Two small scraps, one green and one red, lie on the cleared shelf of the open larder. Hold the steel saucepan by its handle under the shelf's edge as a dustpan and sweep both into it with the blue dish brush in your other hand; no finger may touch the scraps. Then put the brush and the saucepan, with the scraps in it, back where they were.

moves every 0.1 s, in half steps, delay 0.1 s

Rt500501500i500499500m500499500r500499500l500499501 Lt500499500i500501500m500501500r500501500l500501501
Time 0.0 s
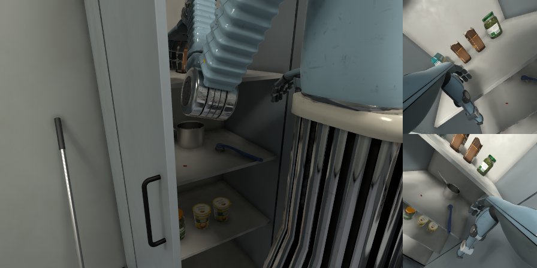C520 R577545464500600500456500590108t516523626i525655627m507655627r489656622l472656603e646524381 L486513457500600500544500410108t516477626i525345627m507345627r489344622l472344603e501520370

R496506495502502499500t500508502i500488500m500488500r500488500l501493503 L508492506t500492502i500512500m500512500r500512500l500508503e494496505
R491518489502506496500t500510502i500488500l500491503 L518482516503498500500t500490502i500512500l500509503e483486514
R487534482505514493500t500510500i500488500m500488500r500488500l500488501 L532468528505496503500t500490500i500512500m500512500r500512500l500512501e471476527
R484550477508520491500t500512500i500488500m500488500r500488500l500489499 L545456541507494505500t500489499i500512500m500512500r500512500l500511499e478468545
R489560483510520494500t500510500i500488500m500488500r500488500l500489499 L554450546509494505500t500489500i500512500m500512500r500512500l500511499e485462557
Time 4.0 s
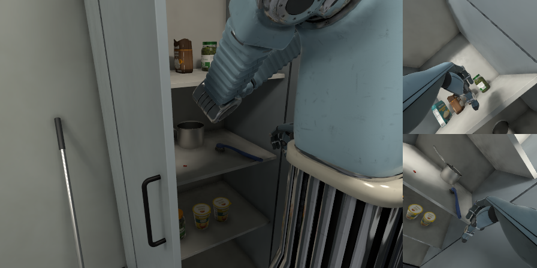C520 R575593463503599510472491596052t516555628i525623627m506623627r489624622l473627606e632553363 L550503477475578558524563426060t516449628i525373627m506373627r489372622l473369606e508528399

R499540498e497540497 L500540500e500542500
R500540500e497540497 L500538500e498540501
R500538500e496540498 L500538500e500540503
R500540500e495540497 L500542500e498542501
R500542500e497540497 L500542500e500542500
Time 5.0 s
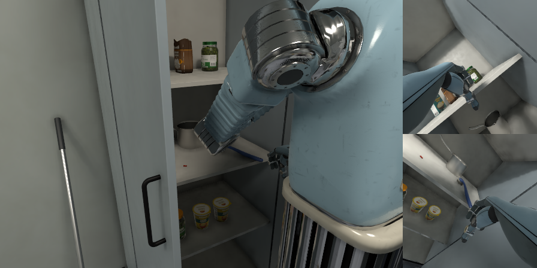C520 R575615463503599510472491596052t516555628i525623627m506623627r489624622l473627606e630575362 L549525477475578558524563426060t516449628i525373627m506373627r489372622l473369606e508551400

R500542500e496540495 L499542498e498544501
R499540498e497540497 L500540500e500542503
R499538498e497540497 L500538500e501540504
R502542499e497540497 L500542500e500542503
R502540499e497540497 L500542500e500544503
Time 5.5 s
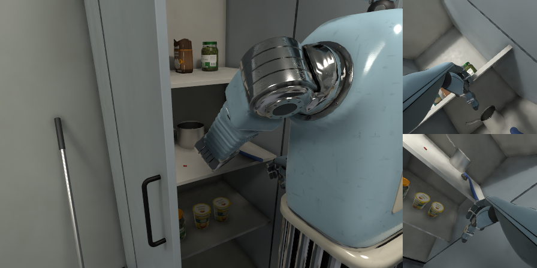C520 R575626463503599510472491596052t516555628i525623627m506623627r489624622l473627606e629586361 L549536477475578558524563426060t516449628i525373627m506373627r489372622l473369606e508562400

R500542500e496540498 L500542500e500544503
R500540500e496540498 L500538500e501542504
R500540500e496540498 L500538500e501542504
R500540500e496540498 L499540498e501542504
R499540498e496540498 L499540498e501544504
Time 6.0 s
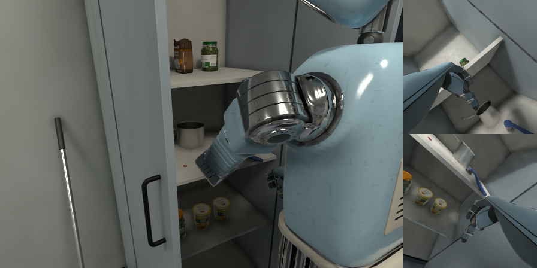C520 R575638463503599510472491596052t516555628i525623627m506623627r489624622l473627606e628597360 L549548477475578558524563426060t516449628i525373627m506373627r489372622l473369606e508574401

R499542498e495540497 L500542500e501544504
R500544500e495538497 L500544500e501544504
R502540499e496538498 L502540499e500542506
R502540499e497538497 L500540500e501544507
R500540500e496540498 L500542500e502546506
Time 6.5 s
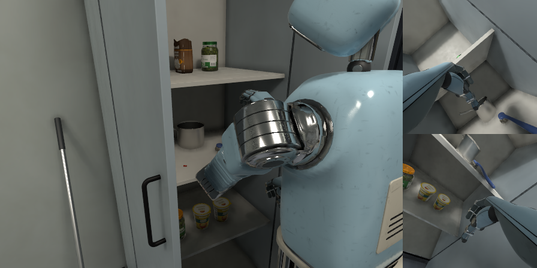C520 R575649463503599510472491596052t516555628i525623627m506623627r489624622l473627606e627607359 L549559477475578558524563426060t516449628i525373627m506373627r489372622l473369606e508586402

R500542500e495540497 L500542500e502546506
R500542500e495538497 L500540500e501544507
R500538500e495538497 L499538498e502542509
R500532500e493538498 L502532499e502540512
R500526500e495536497 L502526499e504536515
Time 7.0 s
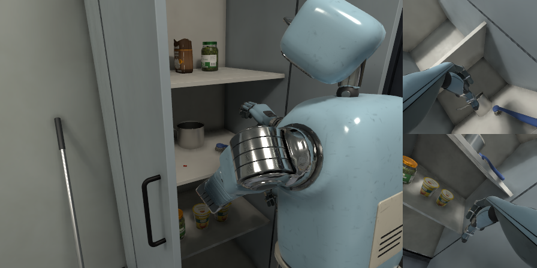C520 R575660463503599510472491596052t516555628i525623627m506623627r489624622l473627606e625618359 L549570477475578558524563426060t516449628i525373627m506373627r489372622l473369606e508599404

R500520500e495526497 L500520500e503528510
R499512498e495514497 L499512498e501516504
R499506498 L500506497e500506500
hold
hold
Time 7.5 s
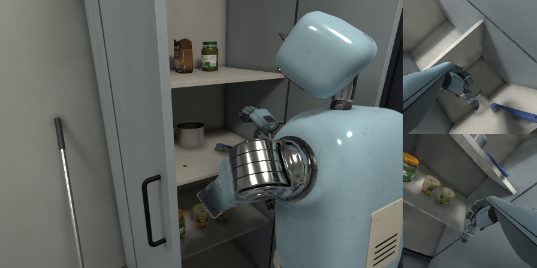C520 R575664463503599510472491596052t516555628i525623627m506623627r489624622l473627606e624624358 L550574477475578558524563426060t516449628i525373627m506373627r489372622l473369606e509605407

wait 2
R500502500
R500510500e515508508 L500508500e500510500
R500522500e532520520 L498522501e500524503
R500536500e542532528 L500536503e500538506
R500546500e543536529 L500546503e500548506
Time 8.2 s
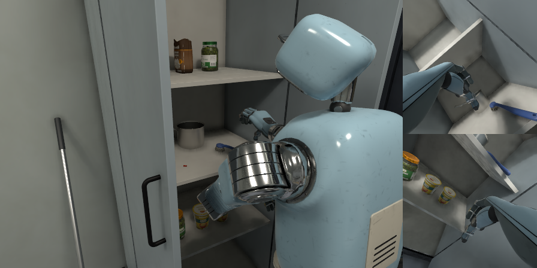C520 R575667463503599510472491596052t516555628i525623627m506623627r489624622l473627606e627626360 L549576477475578558524563426060t516449628i525373627m506373627r489372622l473369606e509607407

R502554499e541536531 L500556500e498554501
R502550499e531536524 L500550500e501550504
R500544500e514536514 L500546500e501548507
R499540498e505536506 L499542498499500498500e502546509
R500540500e501536502 L499540498e503546510
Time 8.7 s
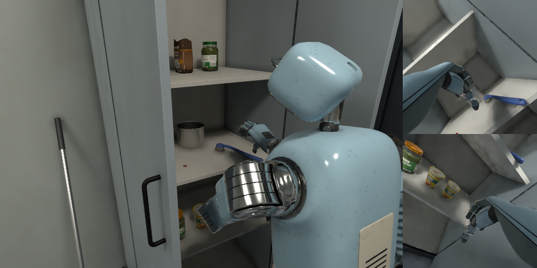C520 R575680463503599510472491596052t516555628i525623627m506623627r489624622l473627606e636636366 L549590477475578558524563426060t516449628i525373627m506373627r489372622l473369606e509621408

R500542500e498536501 L500540500e503546510
R500540500e498536501 L500540500e502546512
R500540500e497536500 L500540500e502546512
R502540499e497534500 L500540500e503546510
R500538500e499534498 L502536499e505544512
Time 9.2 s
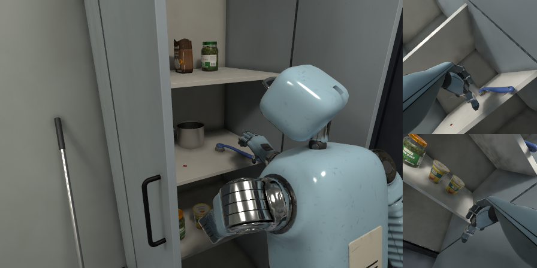C520 R575691463503599510472491596052t516555628i525623627m506623627r489624622l473627606e636645366 L549601477476578558525562426060t516449628i525373627m506373627r489372622l473369606e509634411

R500530500e500532500 L502528496501500502500e507540518
R498516501e501526502 L500514497e507528518
R500502500e501512502
L502498499
hold
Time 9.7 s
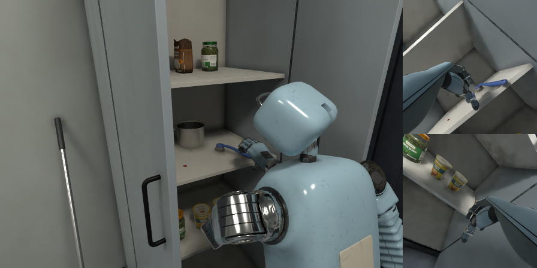C520 R575697463503599510472491596052t516555628i525623627m506623627r489624622l473627606e636653366 L549607477475578558524563426060t516449628i525373627m506373627r489372622l473369606e511643415

hold
hold
E495493
E478471
E454440
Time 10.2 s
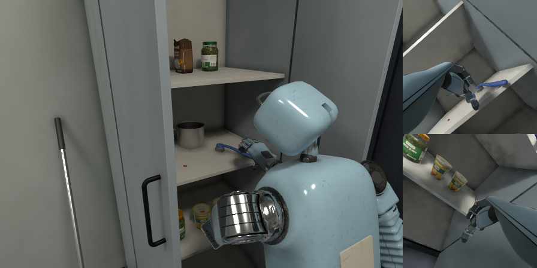C520 R575697463503599510472491596052t516555628i525623627m506623627r489624622l473627606e636652366 L550607477475578558524563426060t516449628i525373627m506373627r489372622l473369606e511642415

E433413
E425402
E434413
E456442
hold
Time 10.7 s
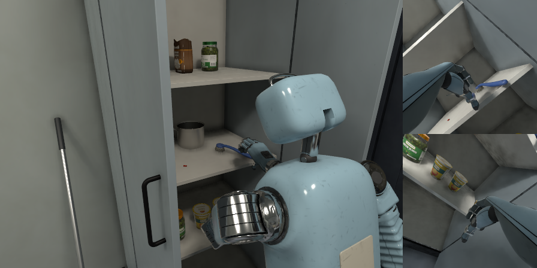C520 R575697463503599510472491596052t516555628i525623627m506623627r489624622l473627606e636652366 L550607477475578558524563426060t516449628i525373627m506373627r489372622l473369606e511642415

hold
hold
hold
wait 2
L483494511497502496500
L461488527495504493500
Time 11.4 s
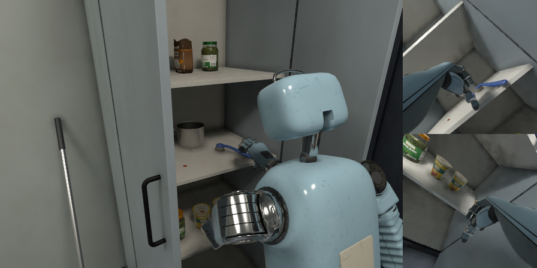C520 R575697463503599510472491596052t516555628i525623627m506623627r489624622l473627606e636652366 L550607477475578558524563426060t516449628i525373627m506373627r489372622l473369606e511642415

L439482543490506488500
L427476555489508486500e458486503
L420472560490510484500e446478504
L416472562491512482500e424464508
L417472565494512481500e416458506
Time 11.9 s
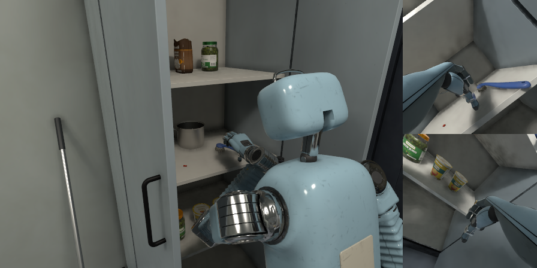C520 R575697463503599510472491596052t516555628i525623627m506623627r489624622l473627606e636652366 L534602489488585552525553419060t516449628i525373627m506373627r489372622l473369606e501639415

L416472567494512481500e430466500
L416472567497514480500e448474496
L416474567498516481500
L414476566498516481500
L413476563501514480500
